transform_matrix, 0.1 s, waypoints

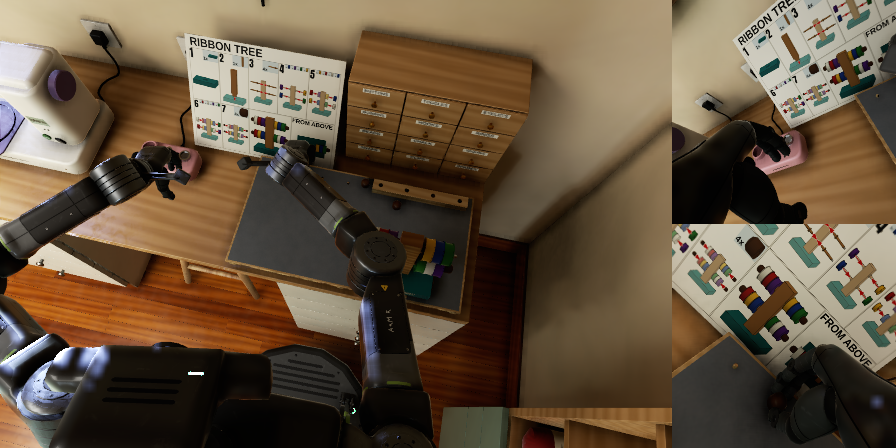R 627 76 51, 0 -4 -100, 99 11 0, 15, tips 15 31 124, 24 61 126, 6 61 125, -11 42 56, -22 42 51. L 476 318 186, 0 0 -100, -98 -21 0, 58, tips 15 -10 124, 24 -83 125, 6 -83 126, -10 -40 66, -21 -39 59. Base. Camera 77 -132 1059, 38 7 -92, 18 -98 0
right matrix: -0.109 0.994 0.002 0.627 0.993 0.109 -0.042 0.076 -0.042 -0.003 -0.999 0.051; gripper: 0.015; thumb: 0.015 0.031 0.124; index: 0.024 0.061 0.126; middle: 0.006 0.061 0.125; ring: -0.011 0.042 0.056; little: -0.022 0.042 0.051
left matrix: 0.208 -0.978 0.001 0.476 -0.978 -0.208 0.000 0.318 0.000 -0.001 -1.000 0.186; gripper: 0.058; thumb: 0.015 -0.010 0.124; index: 0.024 -0.083 0.125; middle: 0.006 -0.083 0.126; ring: -0.010 -0.040 0.066; little: -0.021 -0.039 0.059
base: 0.000 0.000 0.000

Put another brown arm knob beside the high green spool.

right matrix: -0.112 0.994 0.002 0.627 0.993 0.112 -0.038 0.076 -0.038 -0.002 -0.999 0.083; gripper: 0.000; thumb: 0.016 0.041 0.121; index: 0.023 0.054 0.124; middle: 0.006 0.057 0.124; ring: -0.010 0.042 0.056; little: -0.021 0.041 0.051
left matrix: 0.208 -0.978 0.001 0.476 -0.978 -0.208 0.001 0.318 0.000 -0.001 -1.000 0.186; gripper: 0.059; thumb: 0.015 -0.011 0.124; little: -0.022 -0.039 0.058
